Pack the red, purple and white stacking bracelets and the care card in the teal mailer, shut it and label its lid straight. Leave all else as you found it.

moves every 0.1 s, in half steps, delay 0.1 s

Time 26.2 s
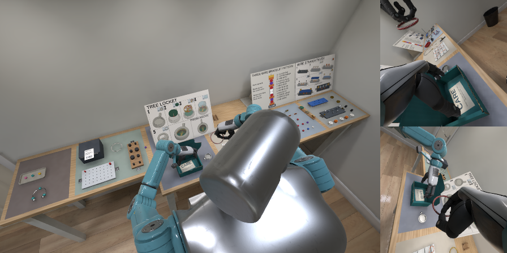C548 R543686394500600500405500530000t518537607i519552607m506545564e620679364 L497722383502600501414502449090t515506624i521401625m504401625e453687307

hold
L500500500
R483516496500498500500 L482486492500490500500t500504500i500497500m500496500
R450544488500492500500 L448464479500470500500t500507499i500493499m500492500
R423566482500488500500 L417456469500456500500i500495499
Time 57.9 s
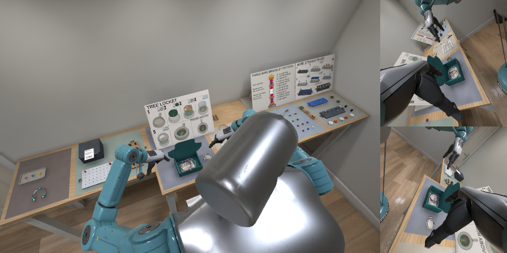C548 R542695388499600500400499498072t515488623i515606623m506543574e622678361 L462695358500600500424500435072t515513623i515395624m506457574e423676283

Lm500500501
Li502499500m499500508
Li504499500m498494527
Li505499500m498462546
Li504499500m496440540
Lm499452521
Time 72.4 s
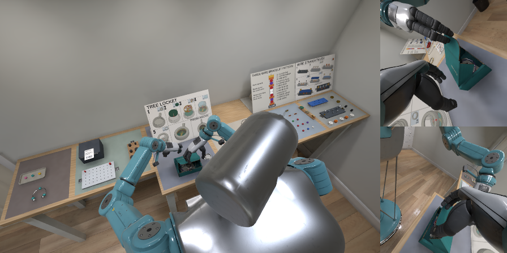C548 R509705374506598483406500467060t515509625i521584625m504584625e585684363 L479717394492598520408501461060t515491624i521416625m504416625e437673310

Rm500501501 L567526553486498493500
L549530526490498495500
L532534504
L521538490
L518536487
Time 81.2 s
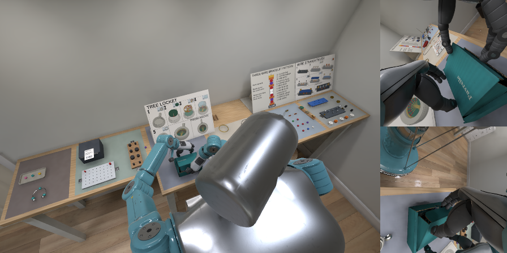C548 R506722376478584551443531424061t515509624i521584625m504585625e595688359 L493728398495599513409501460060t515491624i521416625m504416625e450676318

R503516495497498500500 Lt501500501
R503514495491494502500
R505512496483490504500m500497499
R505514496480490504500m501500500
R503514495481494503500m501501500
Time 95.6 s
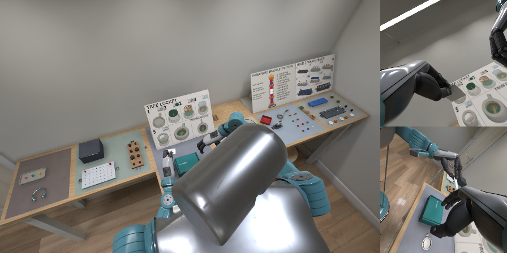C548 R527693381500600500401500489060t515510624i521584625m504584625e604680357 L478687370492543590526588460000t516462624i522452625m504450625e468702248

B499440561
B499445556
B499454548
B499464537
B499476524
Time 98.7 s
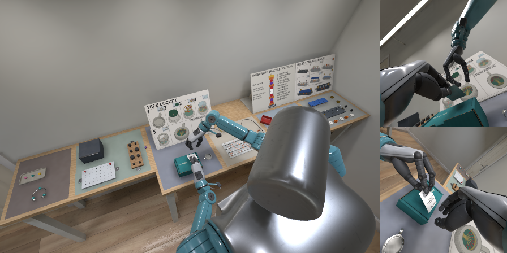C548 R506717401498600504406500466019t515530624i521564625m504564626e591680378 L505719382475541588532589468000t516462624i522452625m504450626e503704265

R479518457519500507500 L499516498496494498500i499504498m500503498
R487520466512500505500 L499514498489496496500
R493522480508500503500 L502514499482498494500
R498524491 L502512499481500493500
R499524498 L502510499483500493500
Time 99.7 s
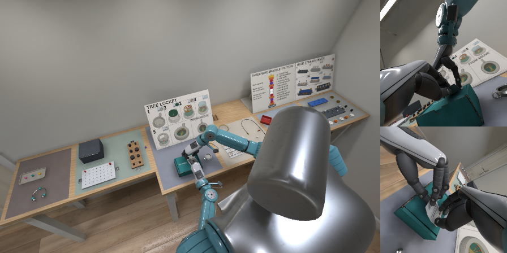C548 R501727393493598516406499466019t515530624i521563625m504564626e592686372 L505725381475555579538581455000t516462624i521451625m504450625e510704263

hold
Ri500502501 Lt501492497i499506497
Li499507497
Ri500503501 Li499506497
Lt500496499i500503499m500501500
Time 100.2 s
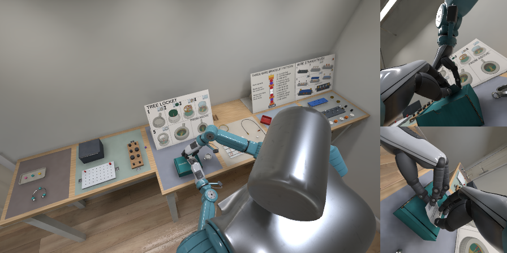C548 R501727393493598516406499466019t515529624i521562625m504564626e592686372 L505725381475555579538581456000t516461624i521451625m504450625e510704263

Ri500504501 Lt500500501i501500500m500501500
Lt500501500i500499500m500499500
Lt500502500i500498500m500498500
Rt500500501i500505501 Lt500502500i500497500m500497500
L500500500t500503500i500497500m500497500
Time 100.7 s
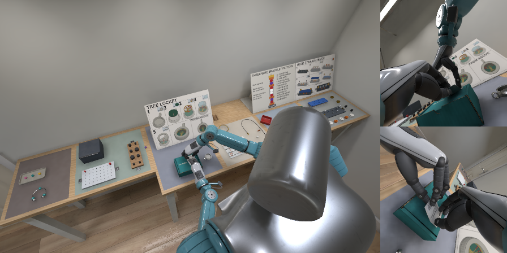C548 R501727393493598516406499466019t515529624i521563625m504564626e592686372 L505725381475555579538581456000t515463624i521449625m504448626e510704263

Lt500508499i500490500m500490499
Ri500504501 Lt500508499
Lt500507500
Lt500505500i500497501
Rt500499500 Lt501503500
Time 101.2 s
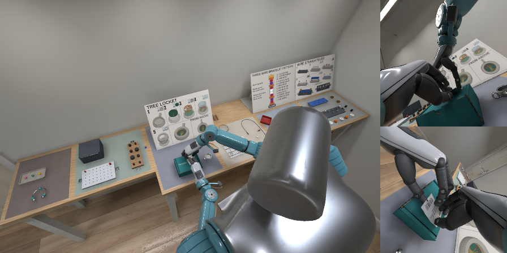C548 R501727393493598517406499466020t515530625i521565625m504564626e592686372 L505724381475555579538581456019t515473624i521439625m504438625e510704263

L500500497t501501500
L499500493t501500500
L502500490t501499500
L502500487t500498500
L504500486
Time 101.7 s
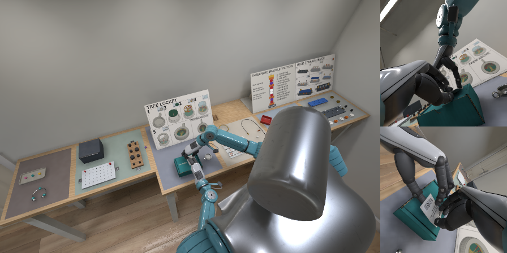C548 R501727393493598516406499466020t516529625i521565625m504564626e592686372 L505725380475555579538581456021t516474624i521438626m504438625e509704261

L504500483t499498500
Rt499499500i501503501 L504500483t499498500
L501500486t499497500
L501498486t500497500
L503494482e494500481
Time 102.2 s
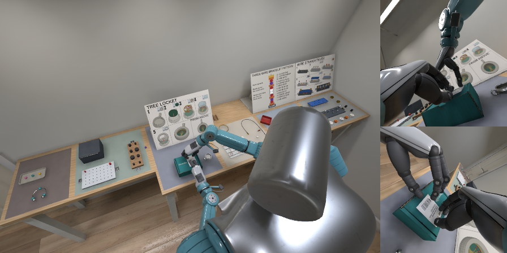C548 R501727393493598516406499466020t516529624i521565625m504564626e592686372 L506724376475555579538581456017t515470624i521438626m504438625e510704257

Ri500502501 L505488475
L490476467t500499500
Rt498500500 L461464457
L437456452e459488440
Ri501503501 L430454450e450486440
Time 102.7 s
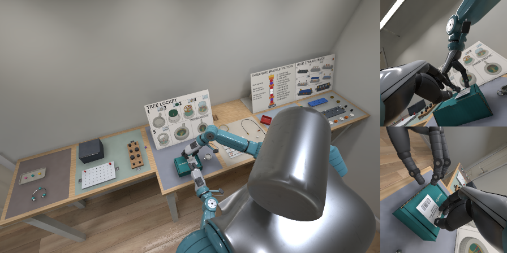C548 R501727393492598516406498466020t515529624i521564626m504564626e592686372 L502718367475556579538581455015t515468624i521438626m504438625e506702246

L446464462
L474482483
hold
Rt500500499
Rt501500500
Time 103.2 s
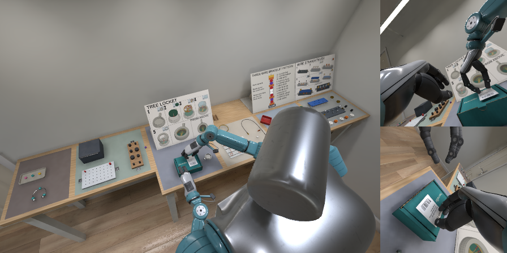C548 R501727393492598516406498466020t514529624i521564626m504564626e592686372 L493712361475556579538581455015t515468624i521438626m504438625e501701240

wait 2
L498502501
hold
L497502500
Ri500504500
Rt501500500
hold
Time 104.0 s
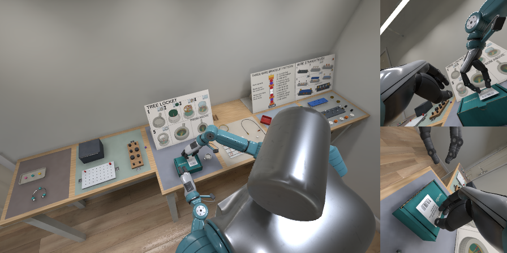C548 R501727393492598516406498466020t515529624i521564625m504564626e592686372 L492712360475555579538581456015t515468624i521438626m504438625e501701240

Ri500503501
R503506500493500495500
R501494502485500492500
R504488489486500493500
R508484472493500498500i500499500
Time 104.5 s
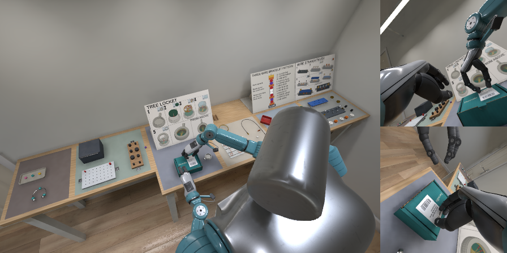C548 R501726393496599510406500466021t515529624i521567626m504564626e591685373 L492712361475555579538581455015t515468624i521438626m504438625e501701240

R512494468i500497500
R509508479
R503520492
R500522497
R502516499
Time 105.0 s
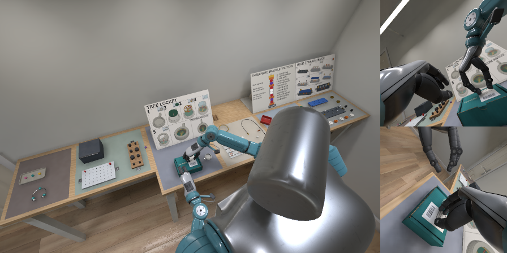C548 R503727387496600508406499466020t515529624i521564626m504564626e593687371 L492712361475555579538581455015t515468624i521438626m504438625e501701240

R502514499i500501500
R503506500
R503494500
R505486488
R509482471
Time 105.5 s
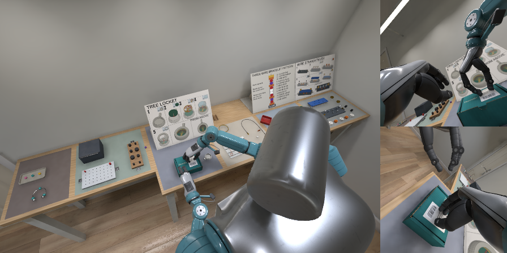C548 R503727387496600508406499466020t515529624i521564626m504564626e594687371 L492712361475555579538581455015t515468624i521438626m504438625e501701240

R512494468
R509508479
R504520489
R502524496
R500518500
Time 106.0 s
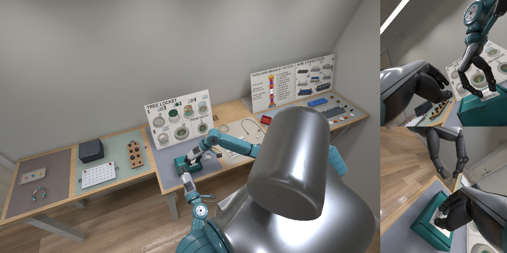C548 R505728381496600508406499466020t515529624i521564626m504564626e596689369 L492712361475555579538581455015t515468624i521438626m504438625e501701240

hold
R500514500t499500500
hold
R501514502t499501500
hold
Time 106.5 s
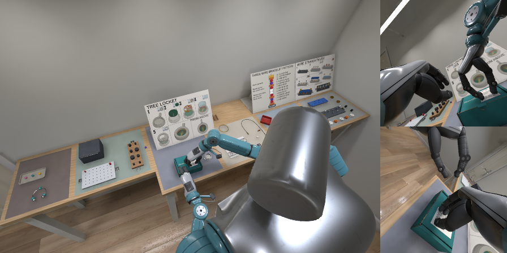C548 R505728381496600508406499466020t515529624i521564625m504564626e596689369 L493712360475555579538581456015t515468624i521438626m504438625e501701240

hold
R501490502t499497500i500506500m500504500
R505466503499502498500t499490501i500513500m500510500
R518446508497506500500t500485500i500516499m500515499
R539444514497508500500i500510500m500511500
R558450521496514498500t501494500m500506500
R570454526493518498500
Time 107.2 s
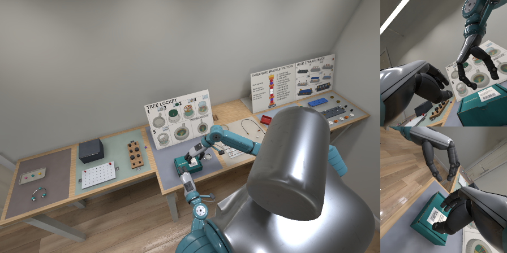C548 R511717384497600507404499470049t515515624i521580625m504578625e602688372 L492712361475555579538581456015t515468624i521438626m504438625e501701240

R576454530493520498500
R576454530493520498500
R568458526493518498500
R559464523495514497500
R543476516496510498500
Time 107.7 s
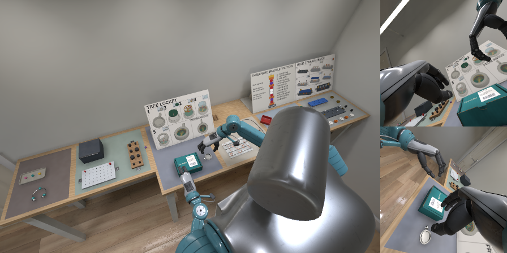C548 R529706390499600502401499487051t515514625i521580625m504579625e617685375 L492712361475555579538581455015t515468624i521438626m504438625e501701240

R525486510499506498500
R510494505
hold
hold
R500500500
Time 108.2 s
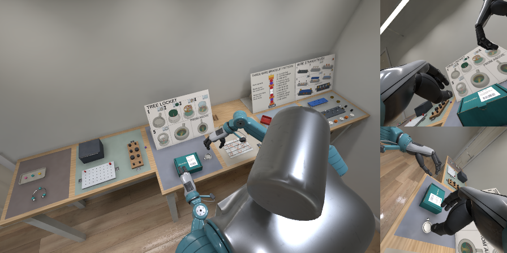C548 R534703392500600501400500491050t515514625i521580625m504579625e619684376 L492712361475555579538581455015t515468624i521438626m504438625e501701240

hold
hold
hold
hold
hold
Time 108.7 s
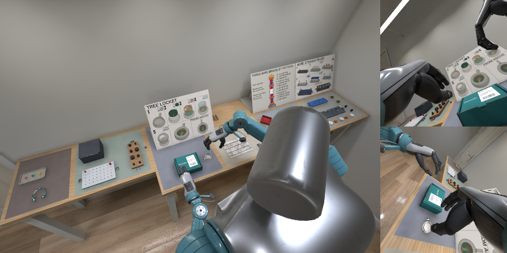C548 R534703392500600501400500491050t515514625i521580625m504579625e619684376 L492712361475555579538581455015t515468624i521438626m504438625e501701240

hold
hold
hold
hold
hold
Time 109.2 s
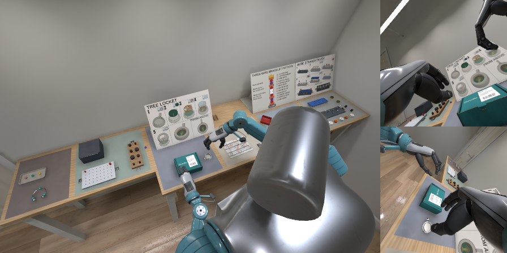C548 R534703392500600501400500491050t515514625i521580625m504579625e619684376 L492712361475555579538581455015t515468624i521438626m504438625e501701240

done
